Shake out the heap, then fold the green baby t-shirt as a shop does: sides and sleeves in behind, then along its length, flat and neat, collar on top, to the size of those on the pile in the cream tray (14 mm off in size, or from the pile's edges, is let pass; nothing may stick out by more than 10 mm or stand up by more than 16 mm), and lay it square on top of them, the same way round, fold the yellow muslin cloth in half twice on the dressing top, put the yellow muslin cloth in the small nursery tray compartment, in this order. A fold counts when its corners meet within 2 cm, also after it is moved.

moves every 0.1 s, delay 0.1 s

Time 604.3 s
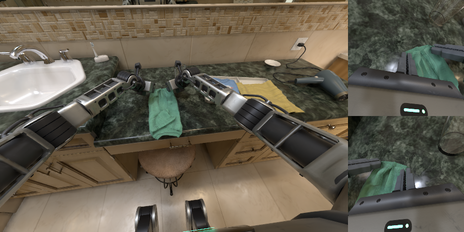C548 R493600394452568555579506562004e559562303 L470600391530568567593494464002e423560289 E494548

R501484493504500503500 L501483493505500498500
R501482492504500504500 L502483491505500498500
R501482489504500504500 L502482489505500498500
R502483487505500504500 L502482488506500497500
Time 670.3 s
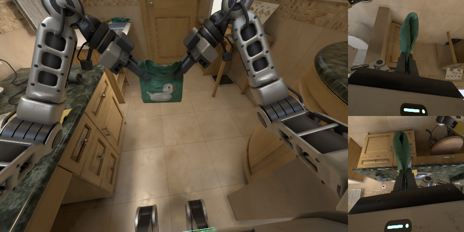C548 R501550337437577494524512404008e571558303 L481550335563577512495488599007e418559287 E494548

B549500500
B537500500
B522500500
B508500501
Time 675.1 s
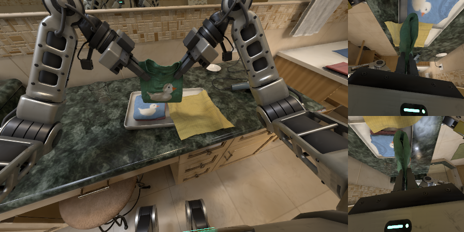C548 R501550337437577494524512404008e571558303 L481550335562577512495488599007e418559287 E494548

R495503498498500500500e502498500 L494504498498500500500e491499497
R489507496496500500500e503496501 L488508496496500499500e482497493
R483510495495501499500e502496501 L483510494495501499500e478497490
R481512493495501499500e499497502 L481511493494501499500e477497488
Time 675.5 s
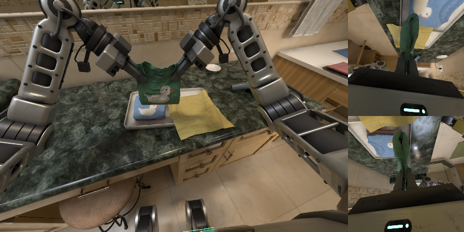C548 R497552336437577491523507403008e572556303 L477553334563577508496493600007e412558285 E494548

R480513493494501499500e494501501 L479513492494501499500e477497487
R480514493493501500500 L478514492493501499500e478498486
R480514493493501500500 L480514493493501499500e483499488
R483515494493501499500 L482514494493500499500e485499489
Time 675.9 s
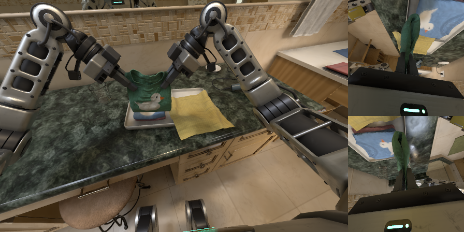C548 R489558333437576484522497402008e568558303 L468558331564577500497502600007e403557279 E494548

R487514495493501499500 L487514495493500499500e487497491
R492513496494501499500 L491513497494500499500
R497512498495501499500 L496512499494501499500
R499512500495500499500 L499512500494501500500
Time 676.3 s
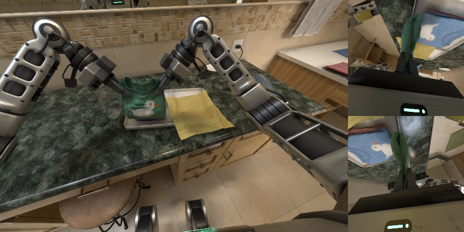C548 R485564331438576478520488403008e565560303 L463564329565575492498512599007e400557276 E494548

R500512502494500500500 L500512502495500500500
R500511502495500500500 L500512502495499500500
R500510502496500499500 L500510502495500500500
R500508501497500499500 L500507502496500499500
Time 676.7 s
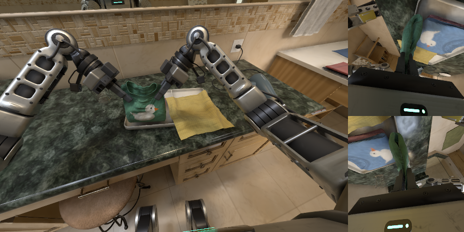C548 R484569332439574473520481404008e564561302 L463569330565575487498519598007e401559277 E494548

R500504501498500500500 L500504501
hold
hold
hold
hold
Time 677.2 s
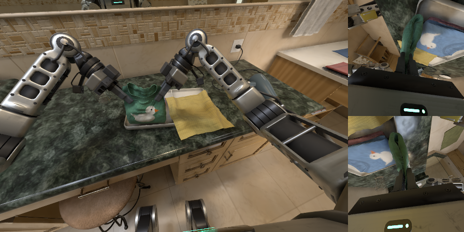C548 R484570332439574471520479404008e563562302 L463570330566574486498521598007e402559277 E494548

hold
R500501504498500499500 L499501504498500500500
R499502508496500499500 L499502508496500500500
R498503511495500500500 L499503511495500500500
R499503513495500500500 L498503513495500500500e507491510
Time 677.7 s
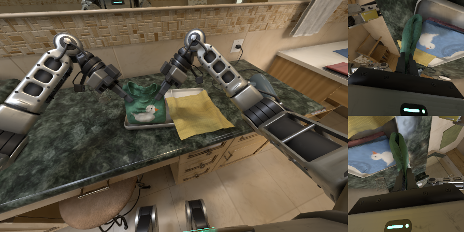C548 R484571335439573468520475405008e561560303 L463571333566573482498525597007e404558280 E494548

R499504514496500499500 L498504514496500500500e505487510
R498505514497500499500 L498505514497500500500
R498507514498500500500 L498506514498500499500
R499508515498500500500 L499507515498499500500
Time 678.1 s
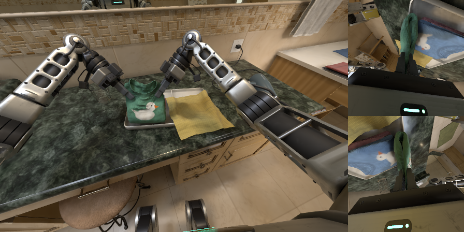C548 R483573341440571464520470407008e557556305 L462573339567571478499530595007e407554284 E494548

R498508515 L498508515499499500500
R498508515501500500500 L498509515501500500500
R498510515502500500500 L498510515
R499510515502500500500 L499510515502500501500
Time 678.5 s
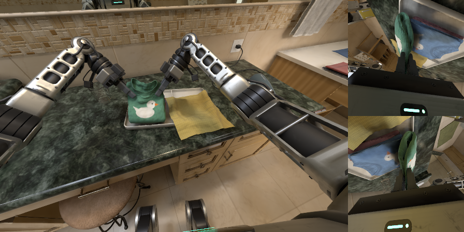C548 R483577348440571464520470407008e552552307 L461577345567571479498530595007e412551288 E494548

R498509513502500500500 L499509513
R499507511502500500500 L498507510502500500500
R499504506 L499504506501500500500
hold
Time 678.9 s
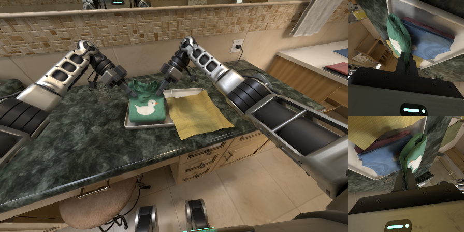C548 R482580352440572466520472406008e548549307 L461580350566572480498528596007e416550290 E494548

hold
hold
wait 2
R500503503502500500500 L500503503501500500500
R500506506503500500500 L499506506503500500500
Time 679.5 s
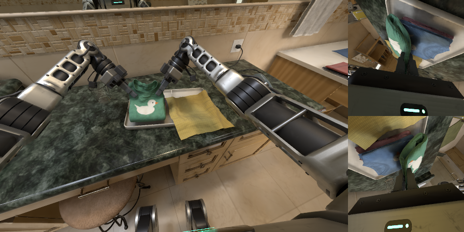C548 R482580352440572466520472406008e548549307 L461580350566572480498528596007e416550290 E494548

R499508508504500500500 L499507508504500501500
R499508508504500501500 L499509508504500501500
R499509508504500501500 L500509508504500500500
R499509508504500500500 L499509507504500500500
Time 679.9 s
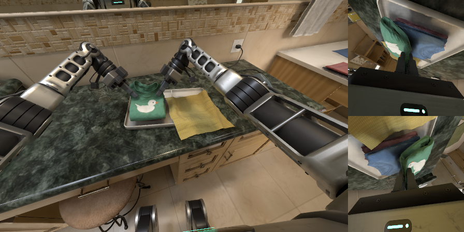C548 R482583356439574470520478405008e546548307 L461583353566574485498522598007e417550290 E494548

R499508506503500500500 L499508506503499501500
R500508504502500500500 L499508505502499501500
R500508504502500500500 L500508504502500500500
R499507503502500500500 L499507504502500500500
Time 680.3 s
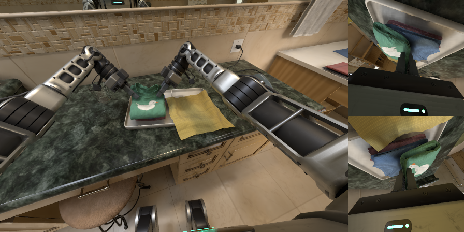C548 R482587358439575473520482404008e545548307 L460587356565575488497518598007e418550291 E494548

R499506503 L500506503
R500505502501500500500 L500504502501500500500
R500503501 L500502501
hold
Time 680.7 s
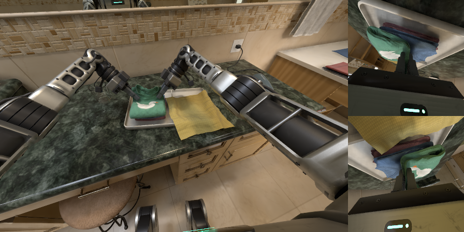C548 R481589359439575475520484403008e544548307 L460589357565575489498516599007e419551291 E494548

hold
hold
R500499501 L500500501
R501499502501500501500 L501500502501500500500
R501499503502500501500 L501500503502500500500
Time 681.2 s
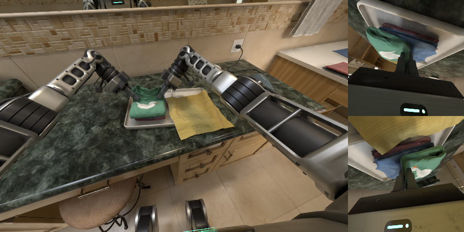C548 R481589359439575475520484403008e544548307 L460589357565575489498516599007e419551291 E494548

R502500503 L501500503
R501500502501500500500 L501499502501500500500
R500500502501500500500 L501499502501500501500
R500500501
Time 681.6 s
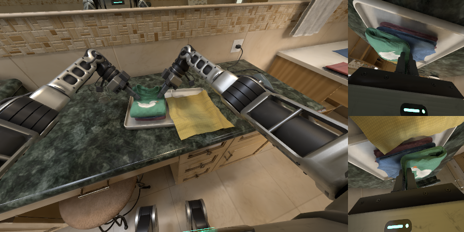C548 R482589360438575476520486403008e544548307 L461589358565575491498514599007e419550291 E494548

hold
hold
hold
R500500502502500500505 L500500501502500500503
R500500503504500500514 L500500503504500500515
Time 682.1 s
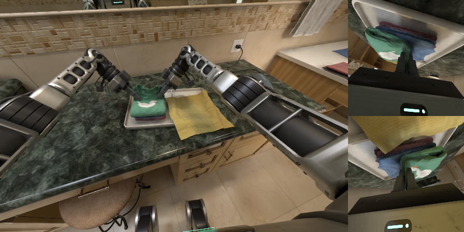C548 R482589361438575477520487403008e545548307 L461589358565576491498513599007e419550291 E494548

R500500504505500501500 L499500504505500500500
R500500504506500501512 L499500504506500500512
R499500505506500501500 L499500505506500501500
R499500505506500501511 L499500505506500501511
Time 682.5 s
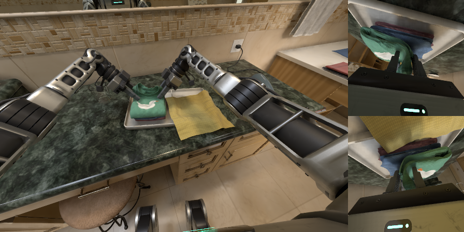C548 R482589362438576483520495402034e548550307 L461589360565576498498505600034e417552290 E494548

R499500507506500501500 L499500505506500501500
R500499507506500500507 L499500506506500500507
R500499506505500500500 L499499506505500500500
R502499504505500501503 L498499505505500501503
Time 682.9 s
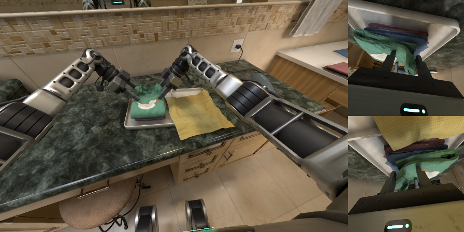C548 R481589365437577490520503402052e549551307 L460589362564577504498496600052e416552289 E494548

R504499503 L496499504
R508498503502500500503 L493499503502500500503
R512498504502500500500 L488497502502500500500
R516497504 L484496501
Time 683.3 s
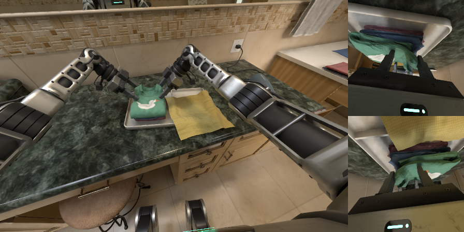C548 R484588367437577493520508402058e553552306 L458588364563577508498492600058e414552288 E494548

R518496504501500500500 L482495500502500500500
R518495504501500500500 L481495499
R516495503502500500500 L482495498501500500500
R514494502503500501497 L485494498502500500497
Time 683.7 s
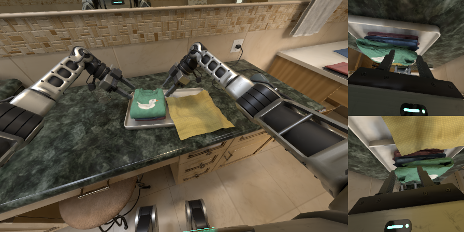C548 R491586368437577495520510403058e558553306 L450586364563577509498490599058e411551287 E494548

R512492500504500501500 L488492496504500501500
R509490497505500501492 L491490494506500501491
R509488494507500501500 L492488492507500501500
R509487492508500501493e520512492 L494488490508500500494
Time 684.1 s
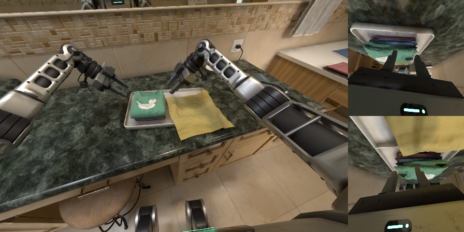C548 R496583368436576500520517404047e566555305 L445582362562577515498483598046e404552282 E494548

R508487492507500501500 L495488491507500500500
R505490493506500500500 L496490492506500501500
R503495497 L498494496
R501498499 L500498498501500500500
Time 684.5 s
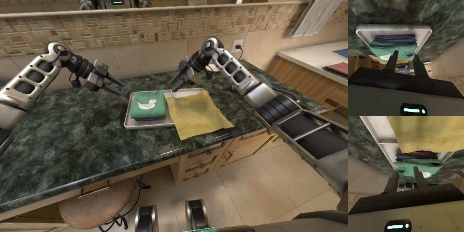C548 R499578365435576508520527406040e572559302 L443578358561576523498473596040e398554277 E494548

L500500500
hold
R499500499 L500500500
R494501496499501498500 L503501497498499502500
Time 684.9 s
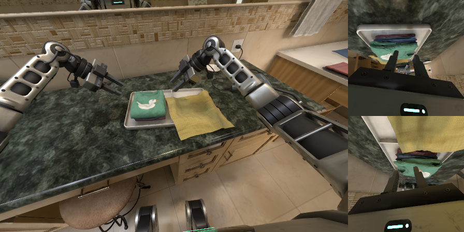C548 R499578364435576508520527406040e572558302 L443578358561576523498473596040e398554277 E494548

R489502492497502495497 L507502493496499505497
R485502488496502492500 L509502490494498507500
R482502484496502491500 L511503488493497508500
R480503483495503490500 L512503487493497508500
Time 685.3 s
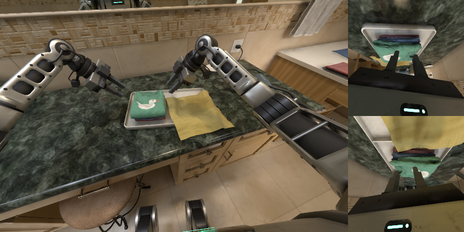C548 R493579360443582506519520404037e568557304 L447579354554582518497480598037e398552277 E494548

R479503482494504489500 L513503486493497509500
R478503481495504488500 L513503486492496510500
R478503481495503488496 L514503485492496510496
R478503482495503489500 L513503486493497510500
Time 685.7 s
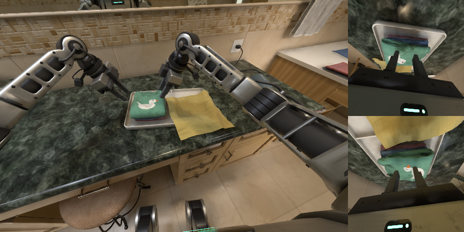C548 R484580352458591502517509402034e559553306 L452580348540591511494490599033e400551280 E494548

R480503483496504490500 L512504487493497509500
R483504485496503491500 L511504488494497508500
R485504488497503492500 L509503490495497507500
R488504491498502495500 L508503493496498505500e508503505
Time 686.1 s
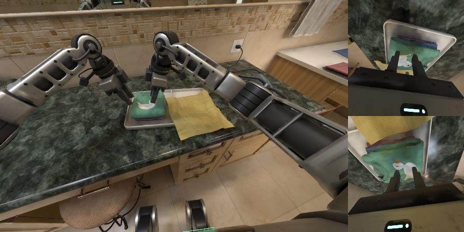C548 R476582345471596498513502401033e549550307 L457582343528596505490498599033e403549283 E494548

R492504494499501497500 L506505496498499503500
R496508497 L504509498
R497513498 L502513499
R499517500499500500500 L501516500
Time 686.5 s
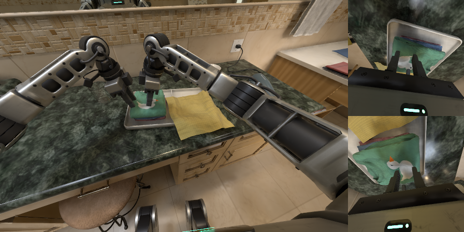C548 R474585343474597497512501401033e546551306 L459585342526597503489500599033e405551283 E494548

R500517500 L500517501
R499514500500500500500 L500515500
R499511500 L500511500
R500509500500500500497 L500508500500500500497
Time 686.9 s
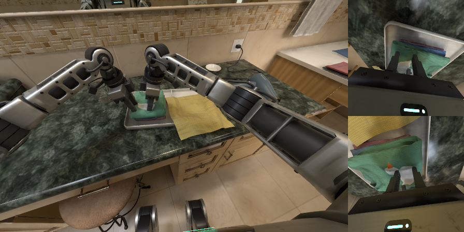C548 R473591344474597497511500401033e546553306 L459591342526597503489500599033e405554282 E494548

R500508500500500500490 L500508500
R500506500 L500506500
R500504500500500500509 L500504500
L500502500
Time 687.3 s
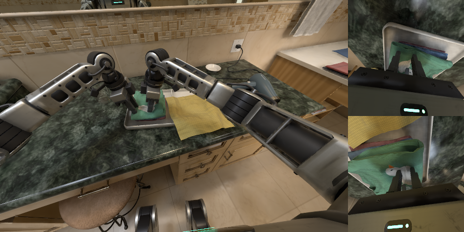C548 R473593343474597497512500401025e546555305 L459593342526597503489500599030e405555282 E494548

hold
L500500500500500500503
hold
hold
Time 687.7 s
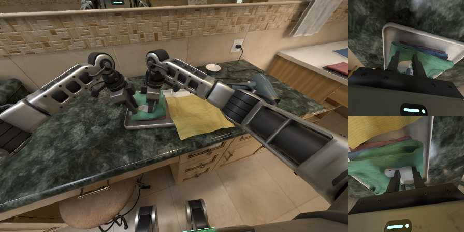C548 R473594344474597497512500401032e546555305 L459594342526597503489500599033e405555282 E494548

L500500500500500500497
hold
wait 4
R501495500501500500500 L501495500500500500503
R502490499502500500500 L501490499501500500500
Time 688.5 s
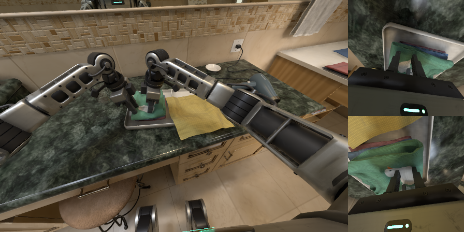C548 R473593343474597497512500401032e546554305 L459594342526597503489500599030e405555282 E494548

R503487499502500500500 L502486499502500500500
R503486499503501501500 L502487499503499501497
R506488499504501501500 L505488499504499501500
R510490498504501500500 L508490498505499500500
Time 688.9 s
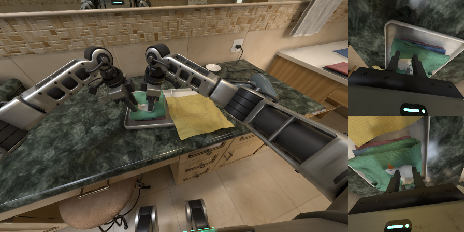C548 R475588343473596501511504401032e550553306 L460588341525597507488496599030e404553282 E494548

R512493498504500500500 L510492498505500500500
R512497499504500501500 L511496499504500500500
R509506500 L509505500
R506513500 L506514500
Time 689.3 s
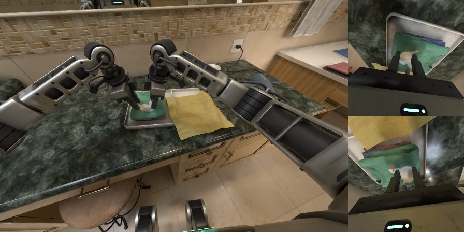C548 R480586343473596507510510401032e556555306 L464585341525596513488490599030e404553282 E494548

R502516500 L502517500500500500503
R501514500 L501514500
R500511500 L500511500
R500509500 L500510500500500500497
